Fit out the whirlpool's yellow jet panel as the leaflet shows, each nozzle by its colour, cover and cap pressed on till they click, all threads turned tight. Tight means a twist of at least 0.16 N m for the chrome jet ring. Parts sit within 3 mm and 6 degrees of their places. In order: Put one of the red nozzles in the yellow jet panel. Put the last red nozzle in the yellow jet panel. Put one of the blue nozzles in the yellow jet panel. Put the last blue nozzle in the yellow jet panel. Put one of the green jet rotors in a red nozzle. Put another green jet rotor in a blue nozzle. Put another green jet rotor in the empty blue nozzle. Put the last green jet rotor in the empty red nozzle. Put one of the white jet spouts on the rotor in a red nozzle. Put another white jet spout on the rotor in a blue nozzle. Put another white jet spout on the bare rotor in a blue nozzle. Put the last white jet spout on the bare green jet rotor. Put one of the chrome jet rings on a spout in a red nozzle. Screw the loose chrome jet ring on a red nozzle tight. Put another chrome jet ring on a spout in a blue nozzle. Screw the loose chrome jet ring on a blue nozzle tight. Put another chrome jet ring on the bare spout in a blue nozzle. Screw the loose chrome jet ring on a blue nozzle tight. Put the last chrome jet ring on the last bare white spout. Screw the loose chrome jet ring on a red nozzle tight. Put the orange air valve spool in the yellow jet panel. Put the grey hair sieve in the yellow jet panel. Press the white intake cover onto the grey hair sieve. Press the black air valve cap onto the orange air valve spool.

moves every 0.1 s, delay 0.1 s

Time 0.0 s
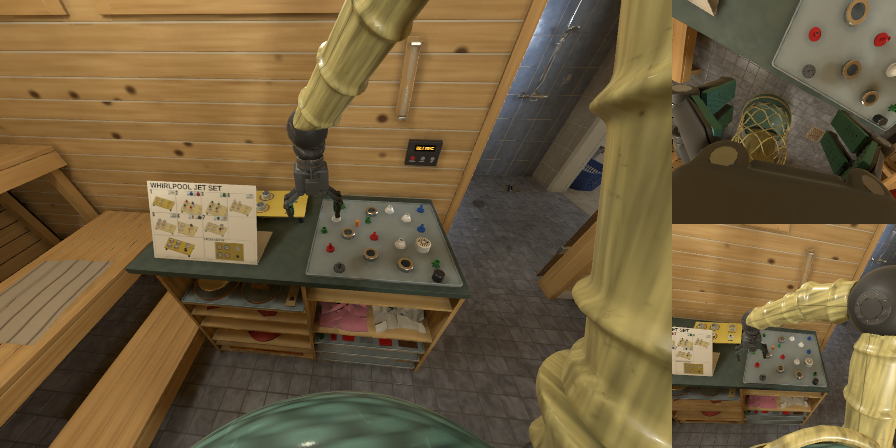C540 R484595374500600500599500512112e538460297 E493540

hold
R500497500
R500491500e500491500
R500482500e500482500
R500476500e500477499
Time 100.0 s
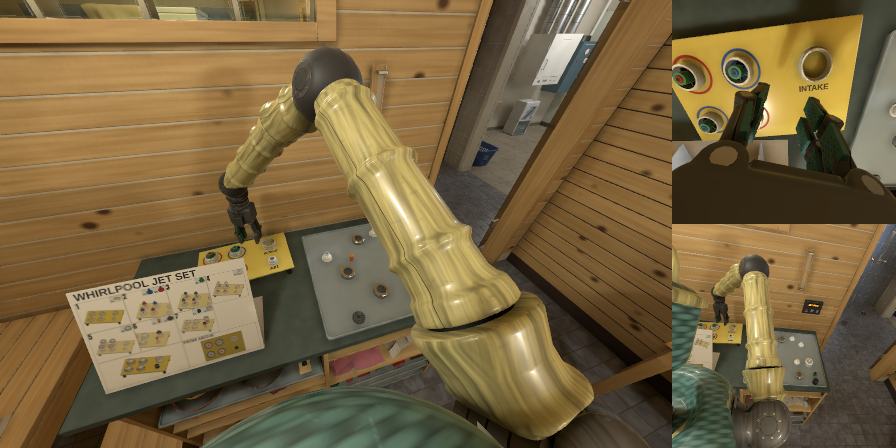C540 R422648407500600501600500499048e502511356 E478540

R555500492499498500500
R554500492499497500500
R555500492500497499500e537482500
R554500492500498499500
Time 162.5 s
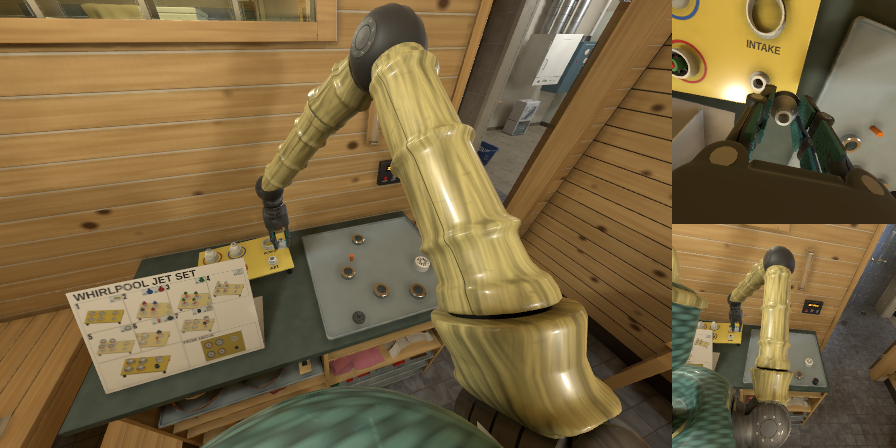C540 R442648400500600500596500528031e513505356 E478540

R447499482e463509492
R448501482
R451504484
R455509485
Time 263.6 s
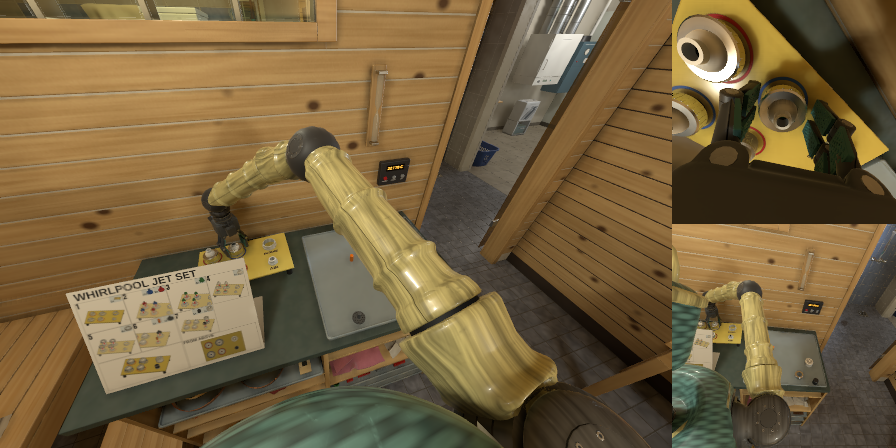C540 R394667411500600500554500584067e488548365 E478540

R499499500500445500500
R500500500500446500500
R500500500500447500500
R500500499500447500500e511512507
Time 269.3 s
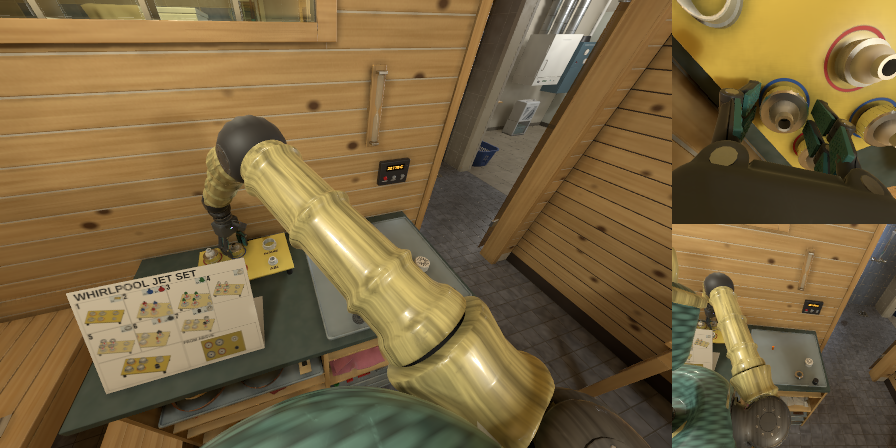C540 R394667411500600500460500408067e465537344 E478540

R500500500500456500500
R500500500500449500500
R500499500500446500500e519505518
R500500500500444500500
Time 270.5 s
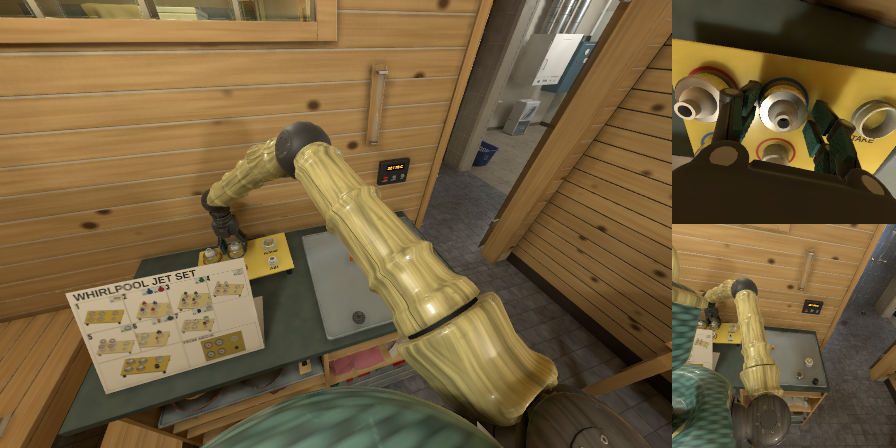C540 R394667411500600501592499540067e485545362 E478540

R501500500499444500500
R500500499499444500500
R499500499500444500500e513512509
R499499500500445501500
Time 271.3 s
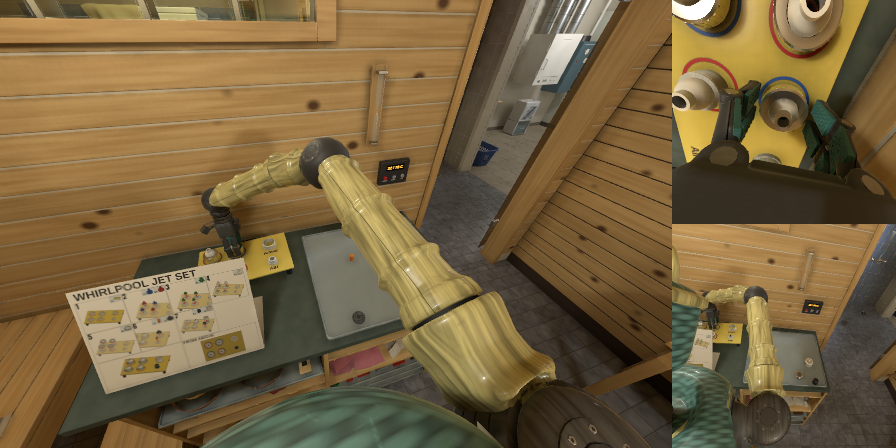C540 R395667411500600500453501588067e495556370 E478540

R500499500500448501500e508510506
R500500499500453500500
R500500500500460500500
R500500500500476500500e504505502
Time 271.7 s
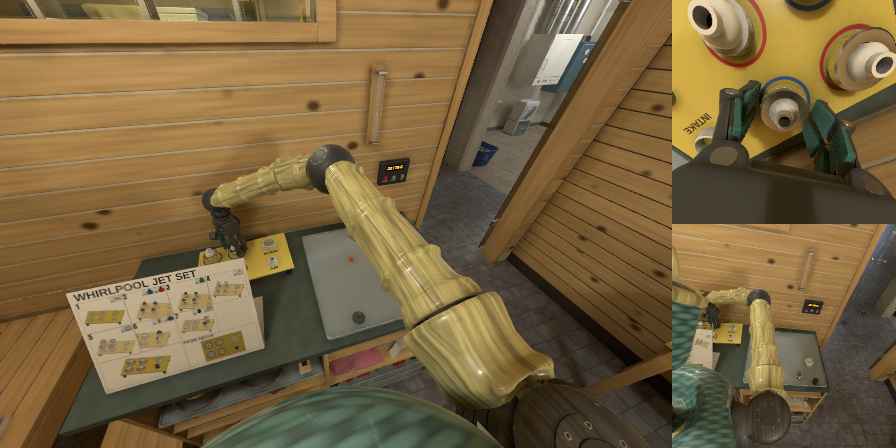C540 R394667411500600500407500538067e497559371 E478540

R500500500500491500500
hold
hold
R500500499500501500483
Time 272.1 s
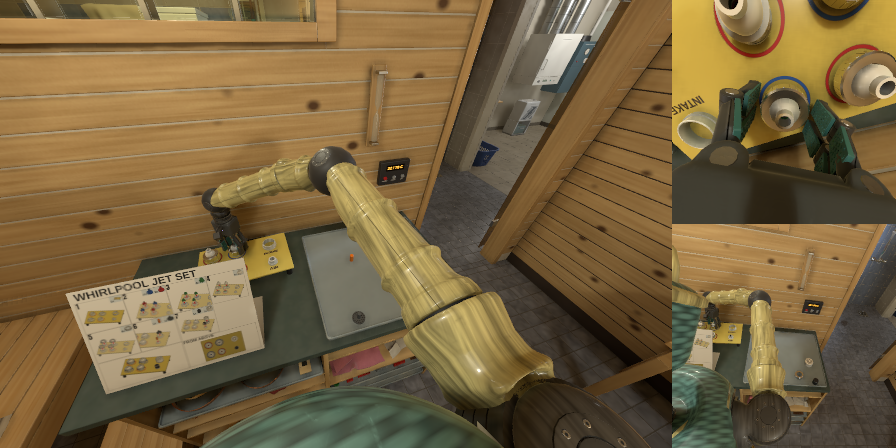C540 R394667411500600500405501530067e498560372 E478540

hold
R500499500
hold
hold
R500500500500507500494
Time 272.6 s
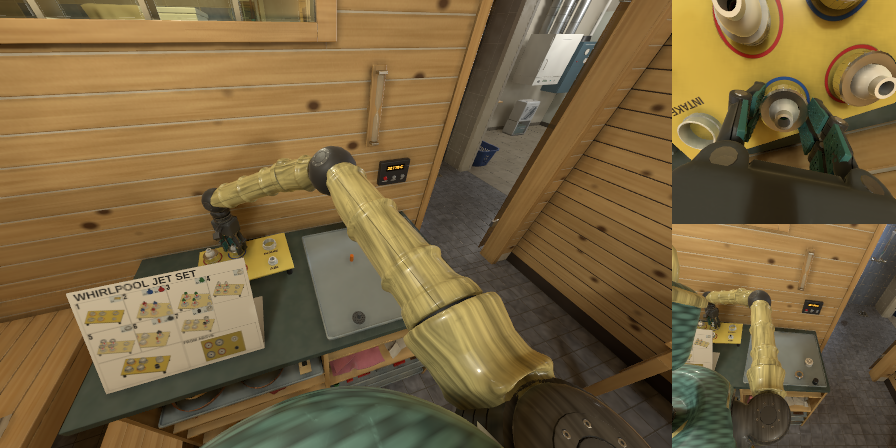C540 R394667411500600500405500531055e498560372 E478540

R500501500500517500500
R500502500500529500500e498497498
R500502500500539500500
R500502500500547500500
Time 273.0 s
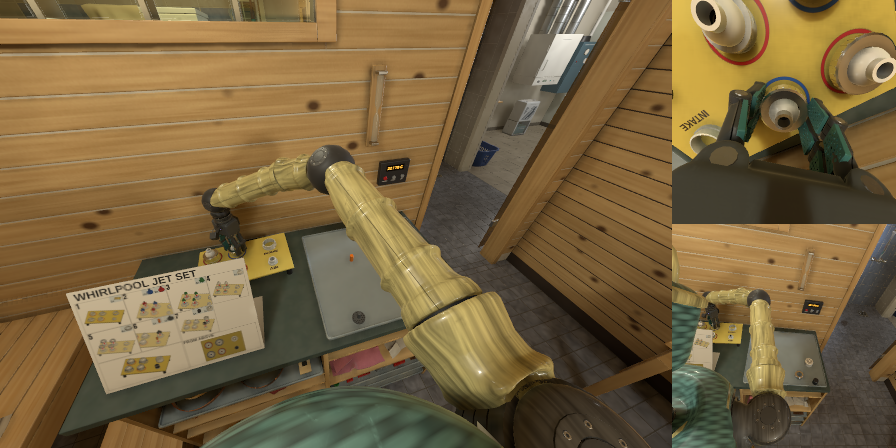C540 R394667411500600500415500552055e497559371 E478540

R500502500500552500500e493490495
R500501500500554500500
R500501500500555500500e493490495
R500501500500555499500
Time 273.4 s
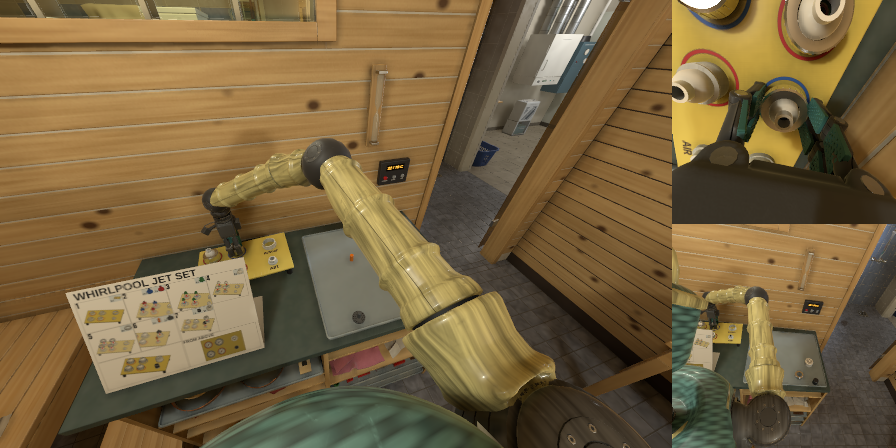C540 R394667411500600500482500598055e493553369 E478540

R500501500500555499500
R499501500500554499500e487490491
R500501500500554500500
R500501501500554500500
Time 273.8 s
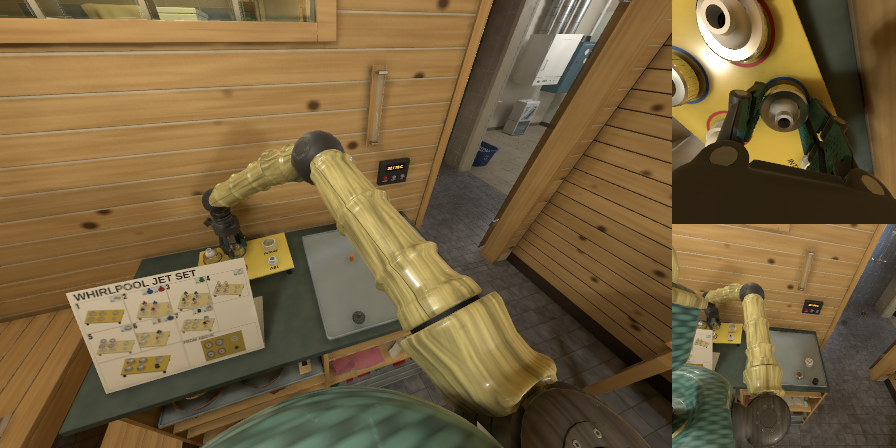C540 R394667411500600500551500586055e490549366 E478540

R500501501500554500500e487491491
R500501501500554500500
R500501501500554500500
R500501501500555500500e486491489
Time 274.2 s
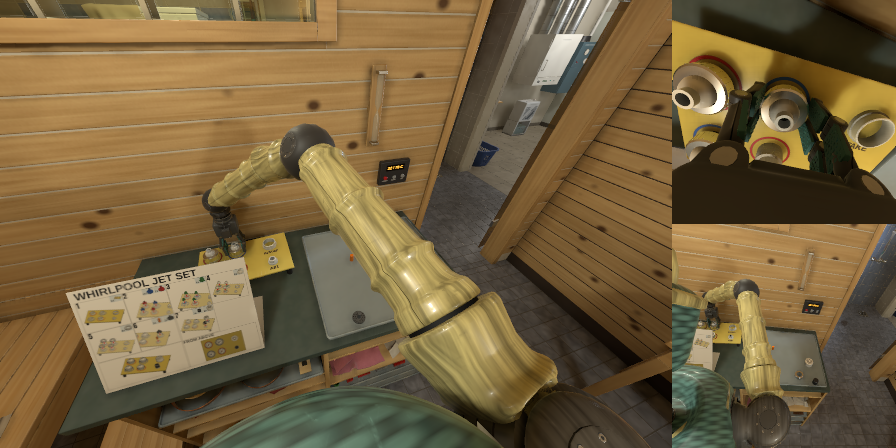C540 R394667411500600500597500523055e484545362 E478540

R500501501500555499500
R501501501500554499500
R501501501500554499500e483493486
R501501500500554499500
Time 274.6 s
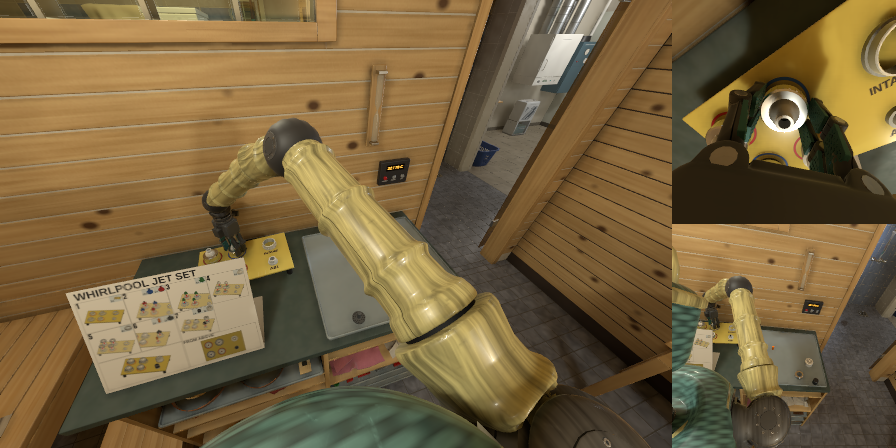C540 R394667411499600500578500437055e476540355 E478540

R501501500500555499500
R501501500500554499500e482496485
R501501500500553499500
R501501500499550499500
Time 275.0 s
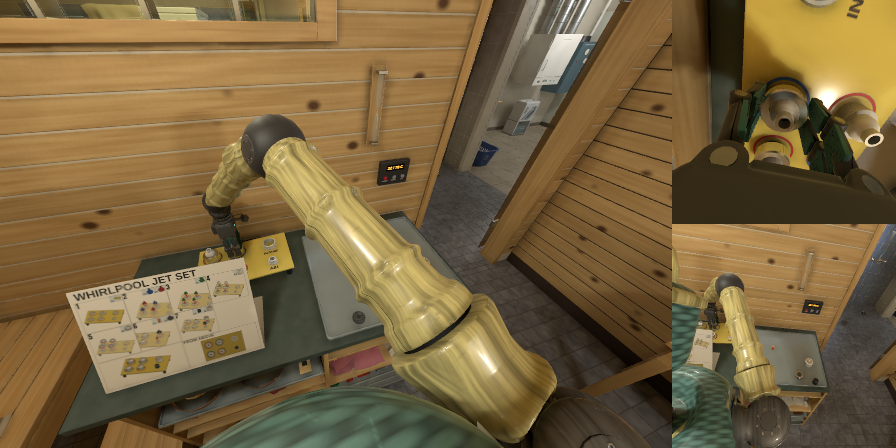C540 R394667411499600500508500400055e469537348 E478540

R501501500499544499500
R501501500499533499500e491501492
R501501500500521499500
R501501500500511500500
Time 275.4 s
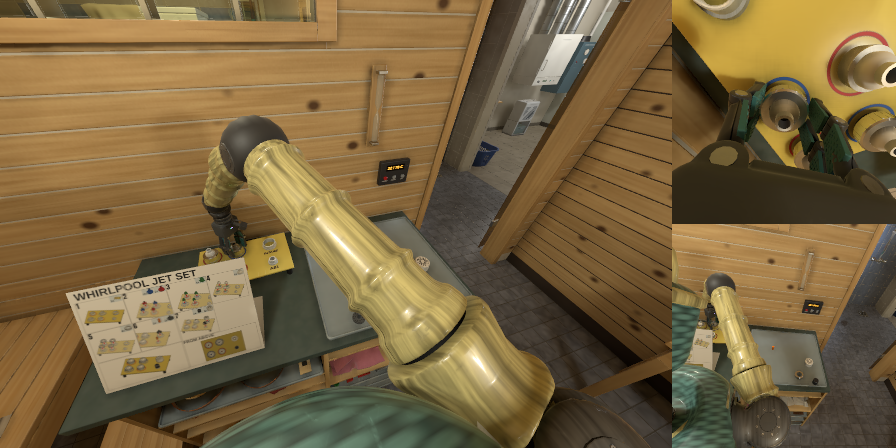C540 R394667411500600500455500411055e465537345 E478540

hold
hold
R501501500500499500512
hold
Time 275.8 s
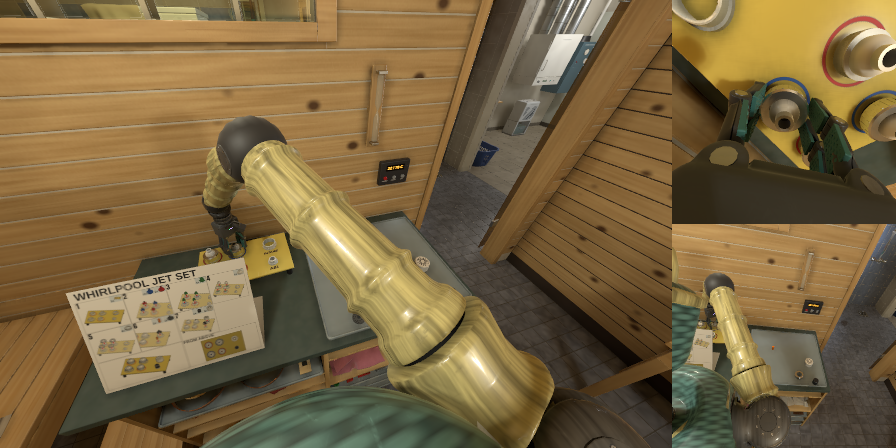C540 R394667411500600500446500416055e464537344 E478540

hold
R500499499
hold
R500499500500493500500
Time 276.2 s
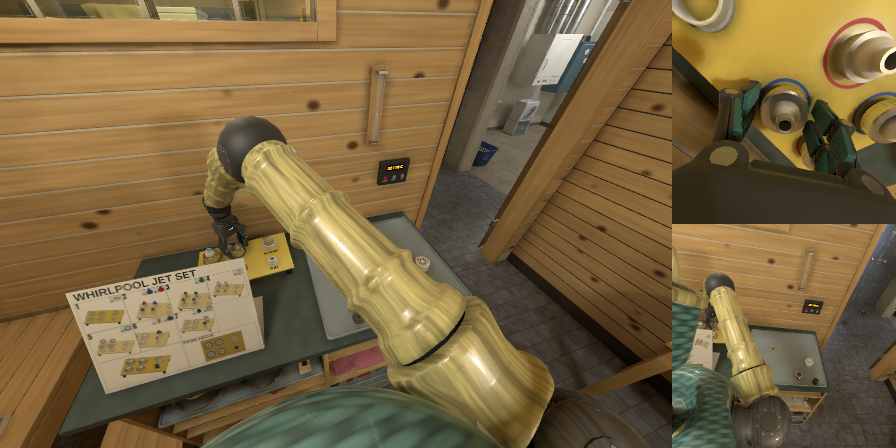C540 R395667411500600500447500415067e464537344 E478540

R500500500500483500500
R500500500500471500500
R500500500500459500500
R500499500500451500500e517504516
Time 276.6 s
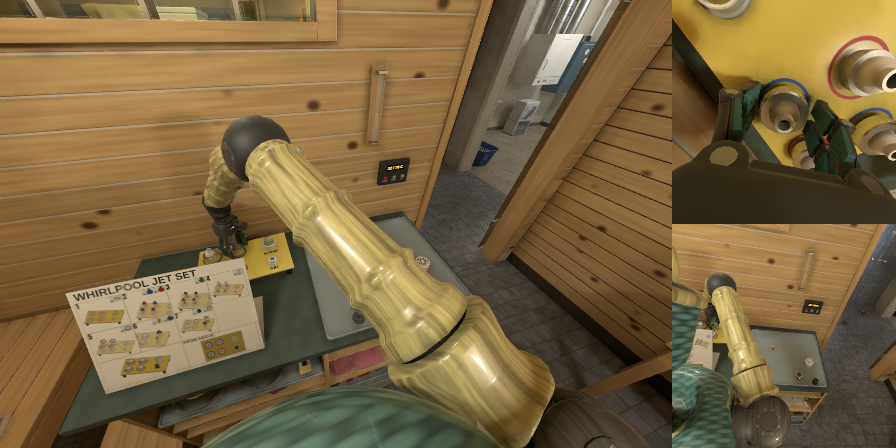C540 R395667411500600500476500403067e468537347 E478540

R500500500500446500500
R501500500500444500500
R500500500500443500500e518507517
R499499499500444500500
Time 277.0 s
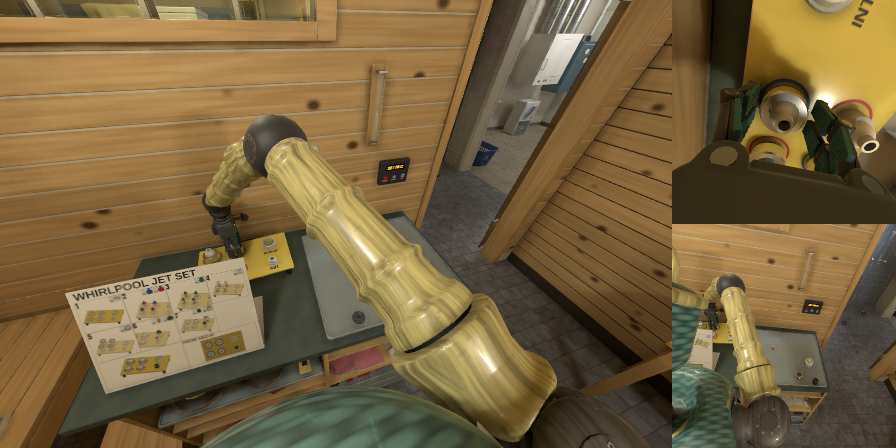C540 R395667411500600500554500416067e475539354 E478540

R500499500500445500500
R501501500500444500500e519510515
R500500500500444500500
R500500500500444500500
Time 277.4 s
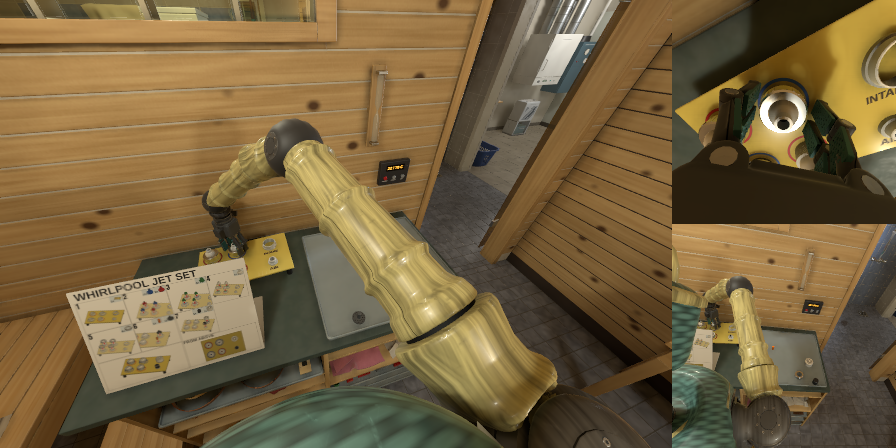C540 R395667411500600500599500483067e482543360 E478540

R500500499500444500500e515511512
R499500499500443500500
R500499501500445500500
R500500500500445500500e512514511
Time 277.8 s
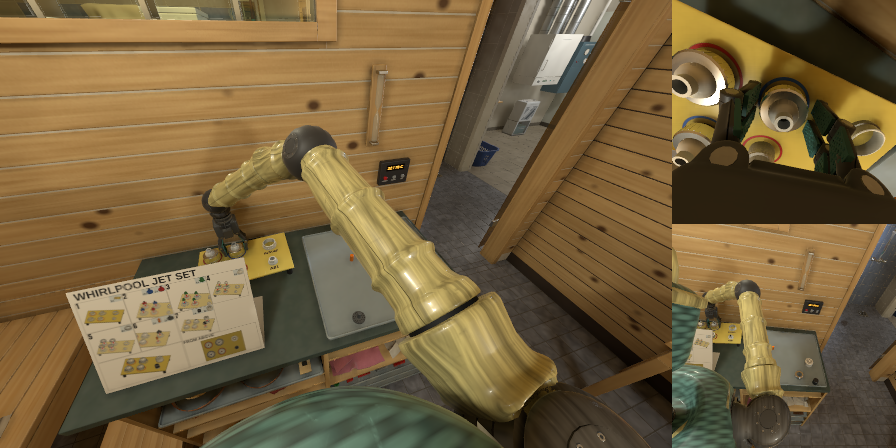C540 R395667411500600500584500554067e487547364 E478540

R500500500500444500500
R500500500500445500500
R500500500500446500500e510513508
R500500499500446500500
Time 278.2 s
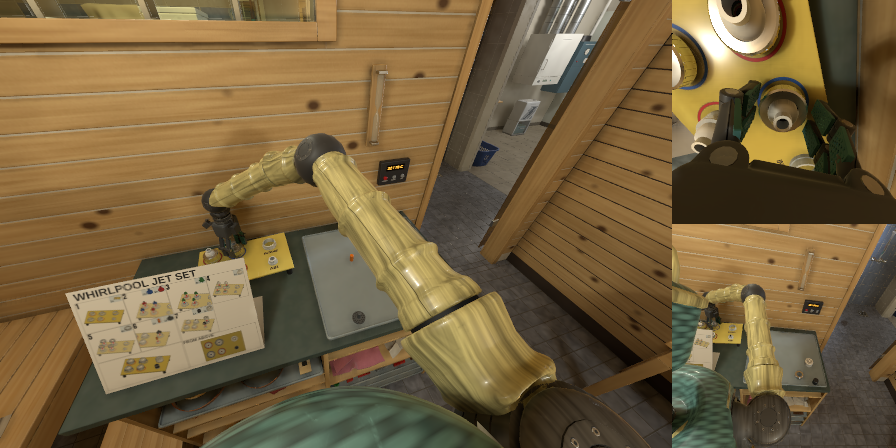C540 R395667411501600500508500600067e493553368 E478540

R500500499500447500500
R500500500500447500500e509512506
R500499500500447500500
R500500500500451500500
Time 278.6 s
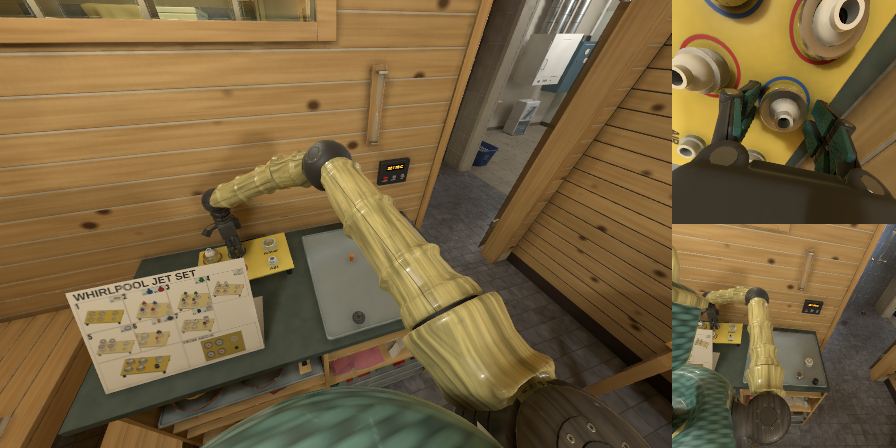C540 R395667411501600500434500575067e496558371 E478540

R500500500500457501500
R500500500500471500500e505507503
R500500500500488500500
R500500499500497500500
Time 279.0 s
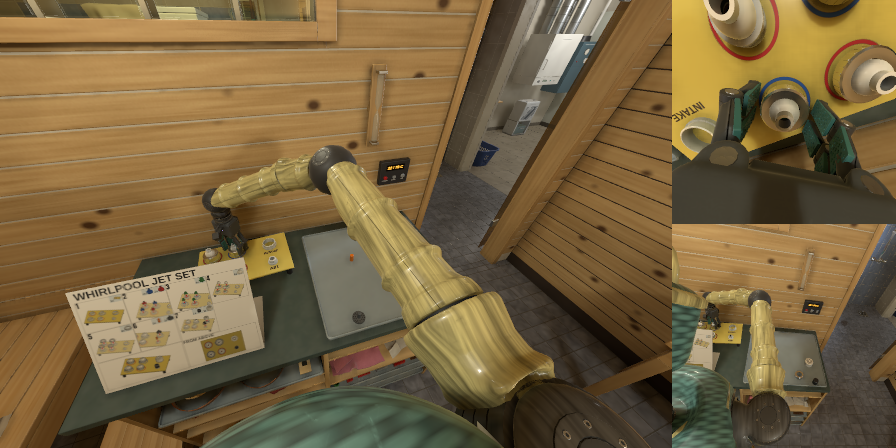C540 R395667411500600500405500531067e498561372 E478540

hold
hold
R500500500500500500483
hold
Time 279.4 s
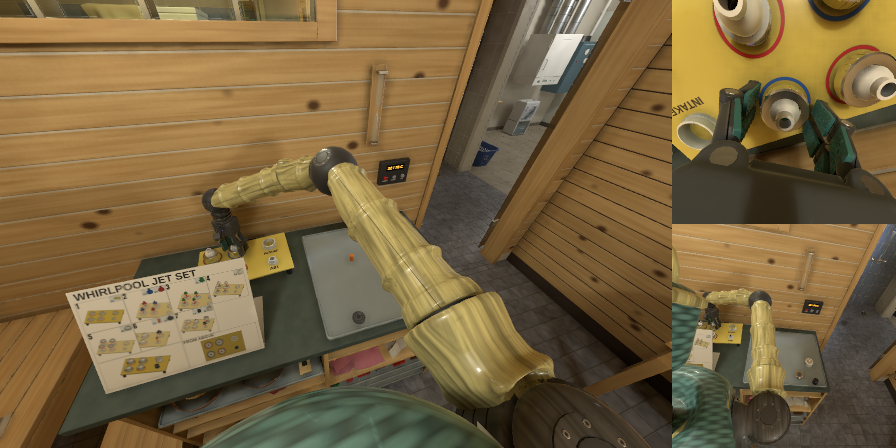C540 R395667411500600500405500530067e498560372 E478540

hold
hold
hold
R500501499500506500493
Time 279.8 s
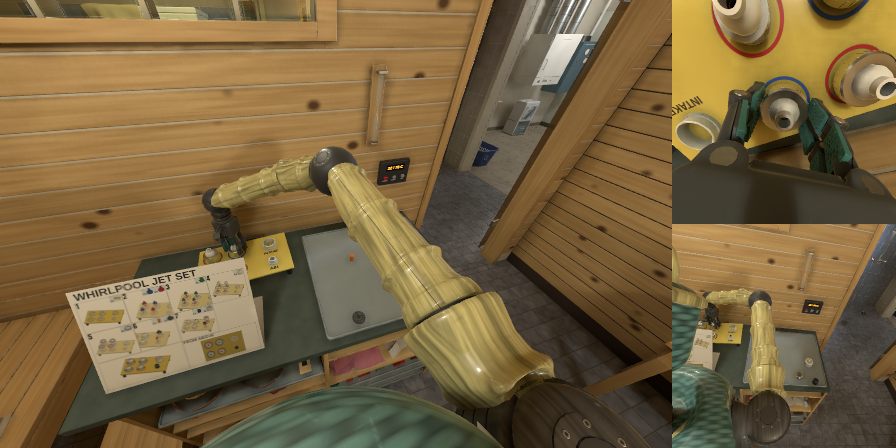C540 R395667411500600500405500530056e498560372 E478540

R500502499500514500504
R500502499500525500500
R500502499500536500500e495496498
R500502500500545500500
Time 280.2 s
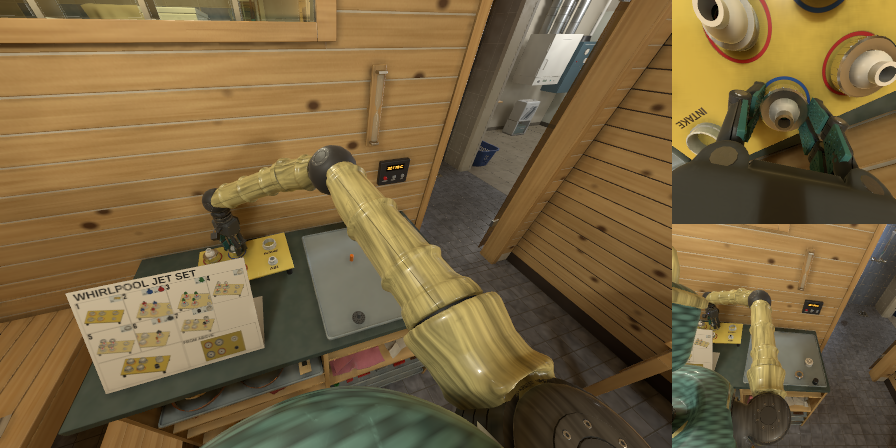C540 R394667411500600500416500555056e497559371 E478540

R500502500500552500500
R500502500500555500500e490489494
R499502500500554500500
R499502500500554500500e490491494
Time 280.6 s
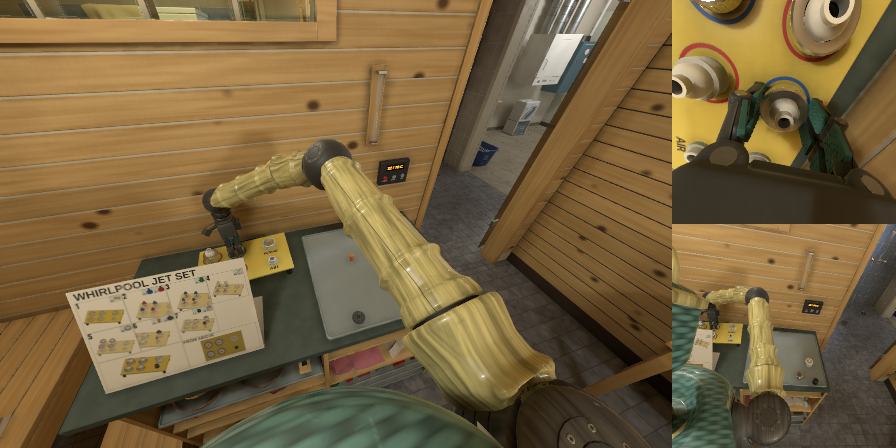C540 R395667411500600500467500595056e495555370 E478540

R499502500499555499500
R499502501499555500500
R499502501500555500500e489489491
R500502501500554500500
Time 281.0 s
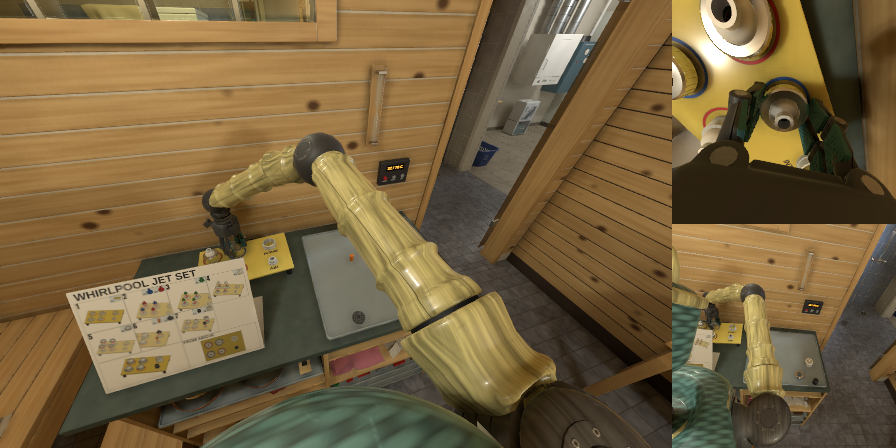C540 R394667411500600500554500584056e489549366 E478540

R500502501500554500500e489490491
R500502501500555500500
R500501501500555500500
R500501501500555500500e486491489
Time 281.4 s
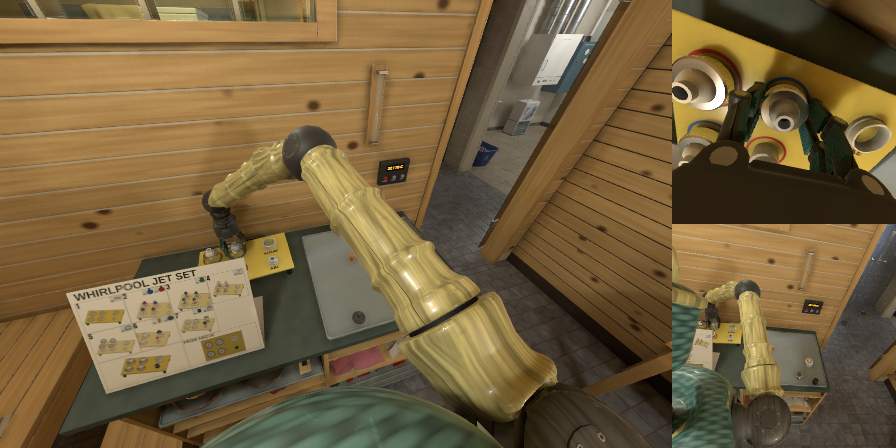C540 R394668411500600500598500519056e483544361 E478540

R500501501500555500500
R501501501500554500500
R501501501500554500500e484492487
R501501501500554499500
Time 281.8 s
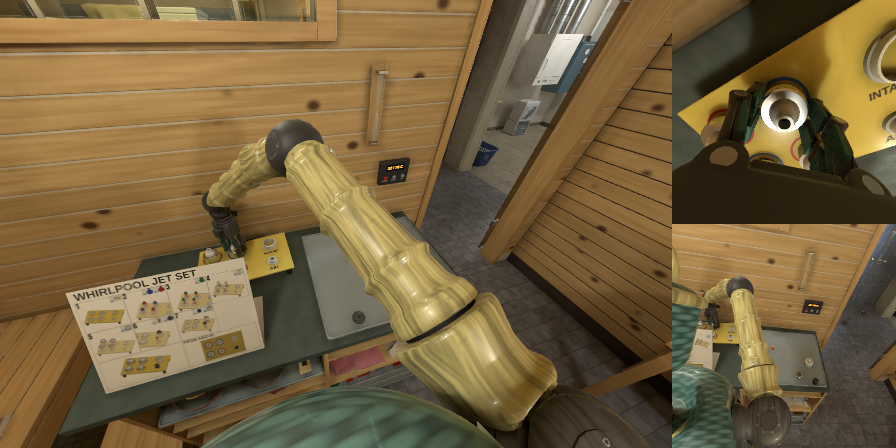C540 R394667411500600500582500442056e477541356 E478540

R501501501500555499500e485494486
R501501501500556500500
R501501500500556500500
R500500500500553499500
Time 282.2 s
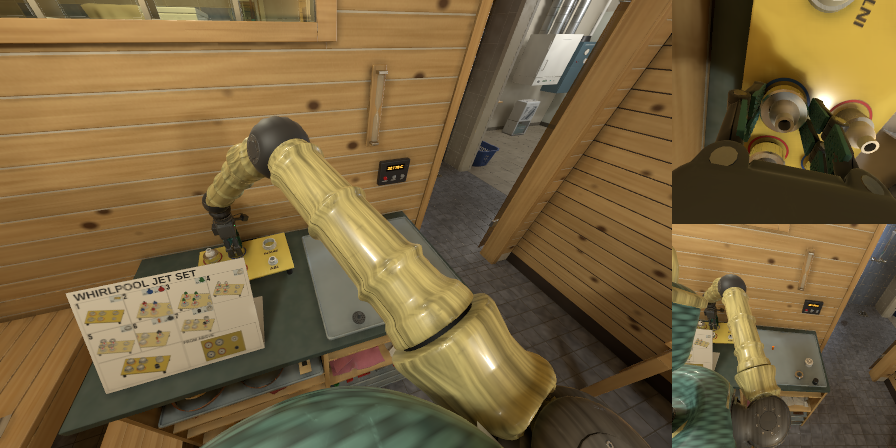C540 R394668411500600500525500403056e472539351 E478540

R500500500499548499500e485499486
R500500500500538500500
R500500500500527500500
R500500500500517500500
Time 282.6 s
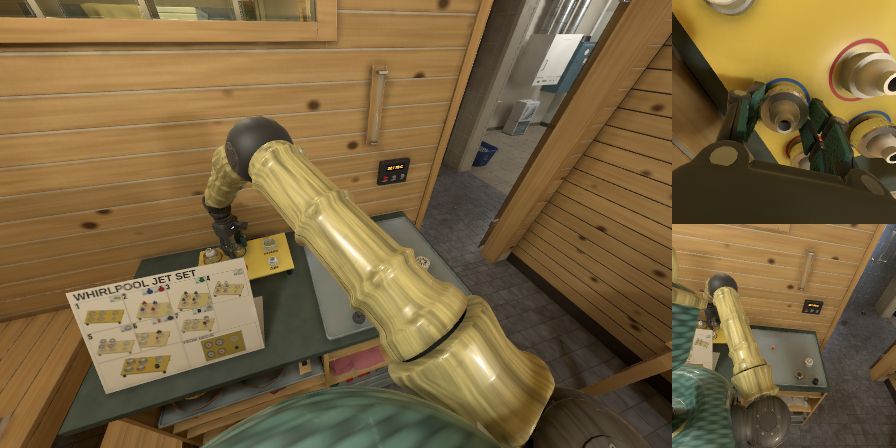C540 R395668411500600500456500410056e465537345 E478540

hold
R500500500
hold
R500500500500502500511
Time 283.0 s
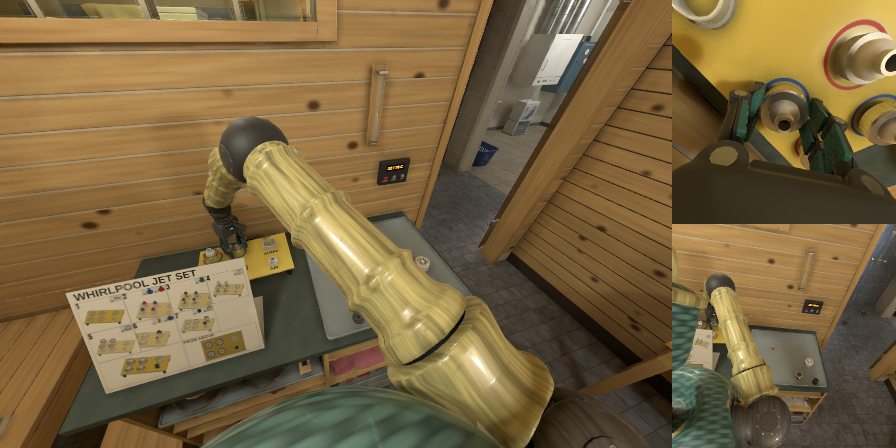C540 R394668411500600500448500414055e464537344 E478540

hold
hold
hold
hold
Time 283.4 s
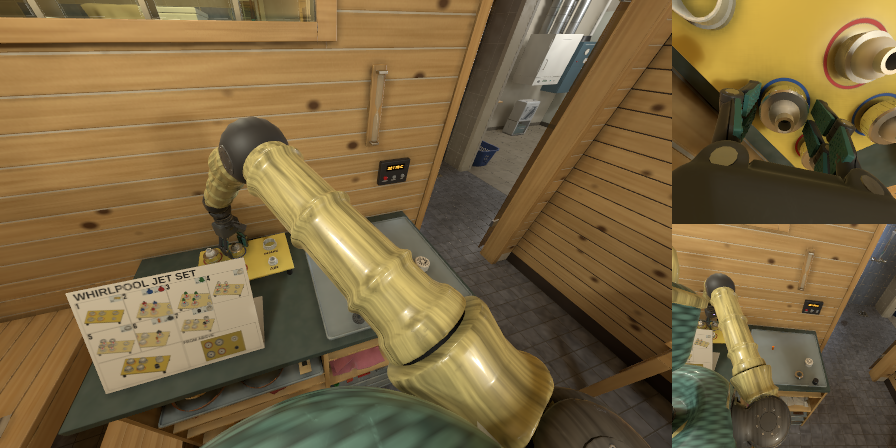C540 R395668411500600500447500415067e465537344 E478540

R500499500500496500500
R500499500500489500500
R500500500500488500500
hold
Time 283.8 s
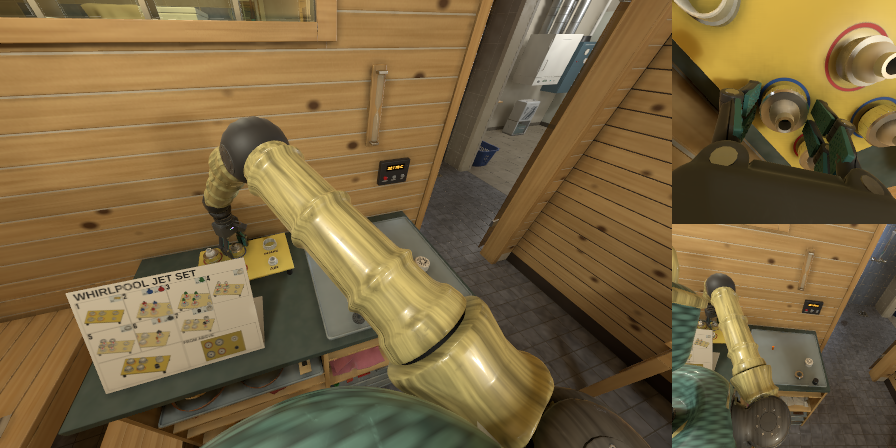C540 R394668411500600500456500410067e465538345 E478540

hold
R500500500500500500483
hold
hold
hold
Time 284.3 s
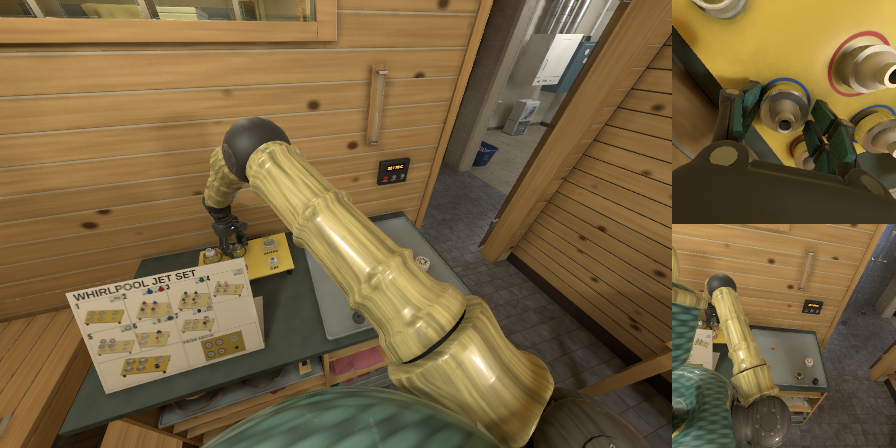C540 R394668411500600500458500409067e465538345 E478540

hold
hold
hold
R501499500501505500500
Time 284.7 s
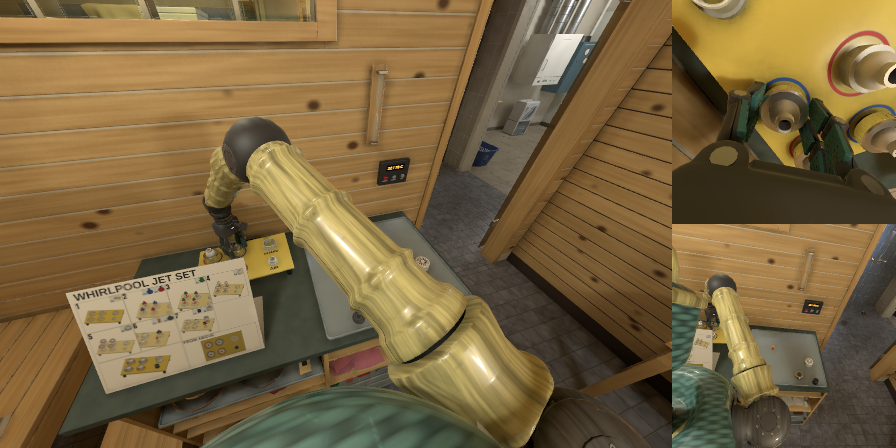C540 R394668411500600499458499409056e466538345 E478540

R501500500501512500493
R500500500500512500500e498500498
R500500500500506500504
R500500500500503500500
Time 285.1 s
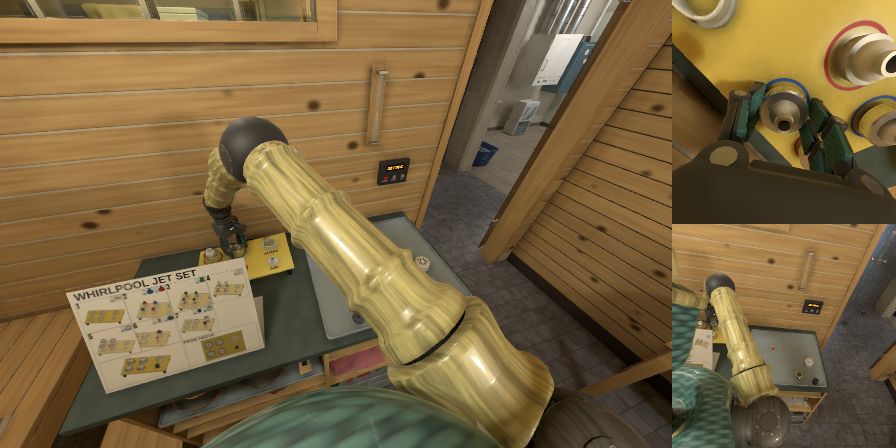C540 R395668411500600500449500414056e465537344 E478540

hold
hold
hold
R500500500500502500521
hold
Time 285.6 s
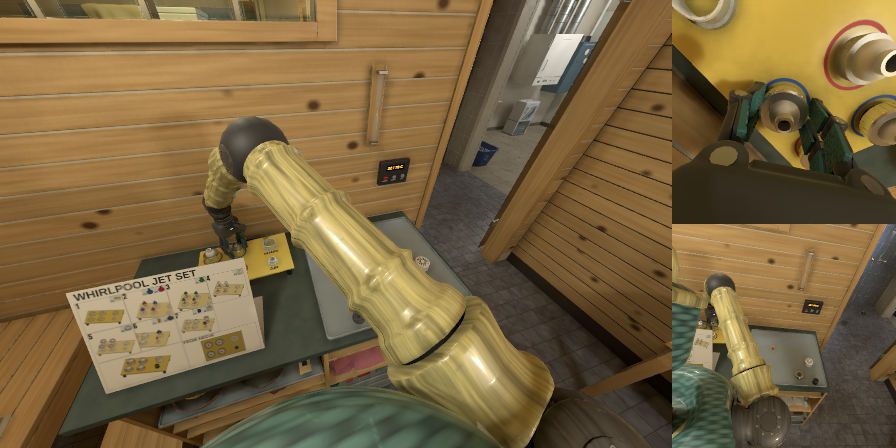C540 R395668411500600500448500414059e465537344 E478540

hold
hold
hold
hold
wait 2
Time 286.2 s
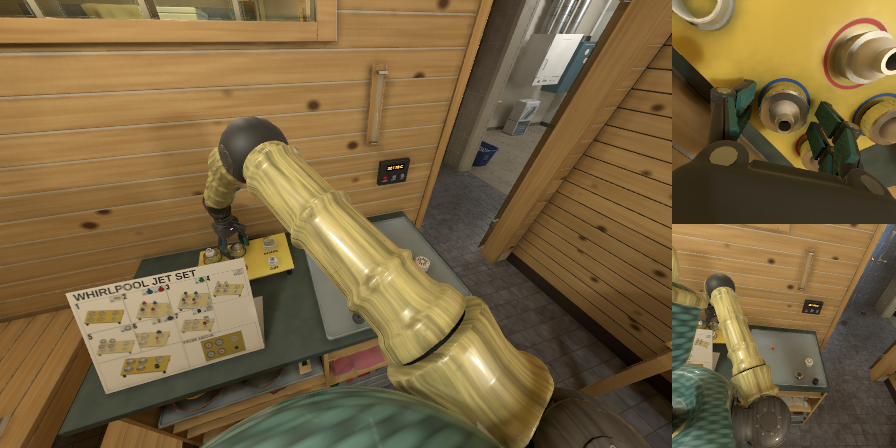C540 R395668411500600500447500415077e465537344 E478540

hold
R500499499
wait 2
R500499500
R500494500
R500487500
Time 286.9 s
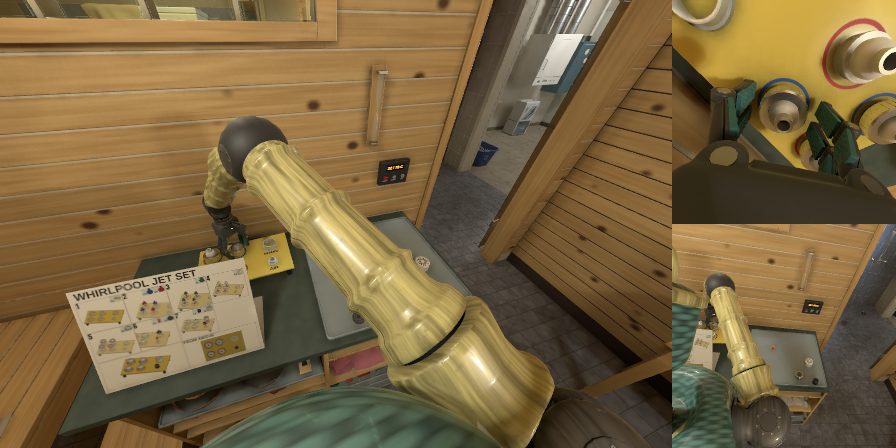C540 R395668411500600500447500415077e465536344 E478540

R500474499500498500500
R502464498500495500500
R508458498500491500500e515468497
R515459496500488500500e521465499
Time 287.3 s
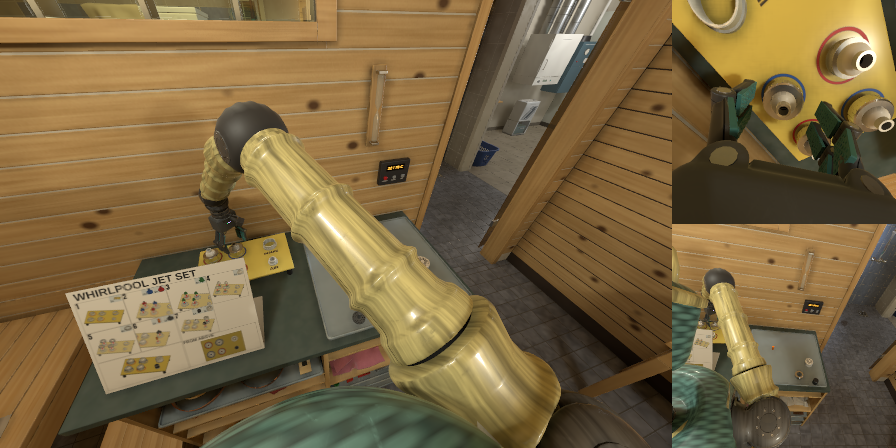C540 R395656411500600501451500413077e468526342 E478540

R526466494499485500500
R536476491499482499500
R545487489499481499500
R551494488500481500500
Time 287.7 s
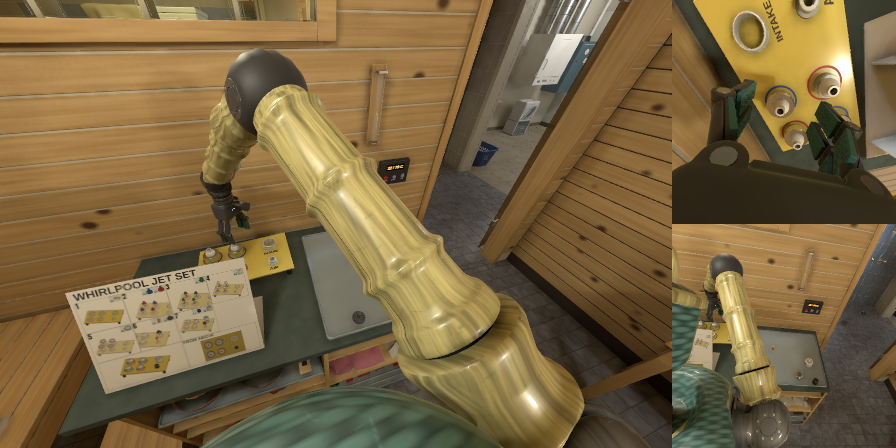C540 R405643409500600501470500405077e477514341 E478540

R553498488500481500500e541472508
R554499487499481500500
R555500487499481499500
R554501487499481499500
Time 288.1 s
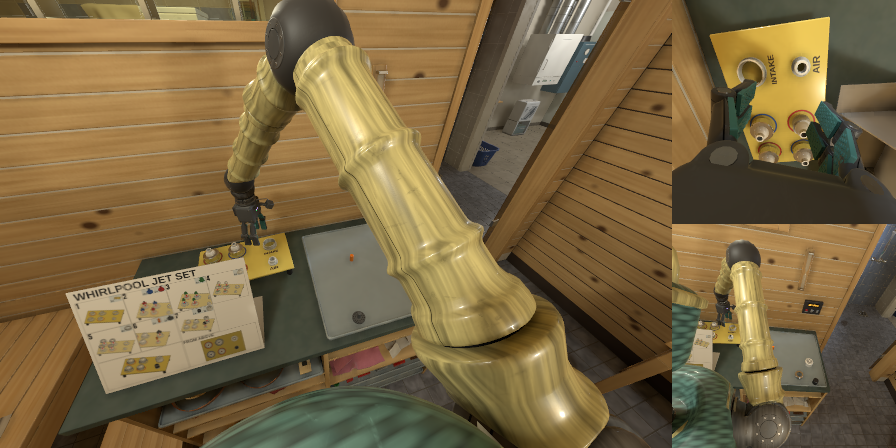C540 R430642403499600501501501400077e498498344 E478540

R554501487499481499500e543482506
R554500488500481499500e545484506
R554500488500481500500
R554500488499481500500
